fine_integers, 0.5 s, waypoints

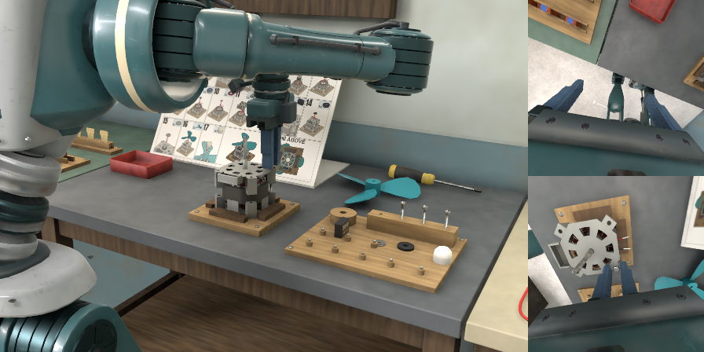R 407 -230 106, 0 -1 -100, 100 -9 0, 16. L 320 200 245, 0 0 -100, 0 -100 0, 110. Base. Camera -601 -594 435, 89 33 -32, 35 -93 1
40651,-22998,10607,23170,21133,-145,1645,31975,20016,24461,31415,5,4,11000,0,0,0

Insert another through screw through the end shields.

40586,-23923,12201,22513,21822,-138,2228,31980,19988,24471,31414,2,7,11000,1,-6,-1
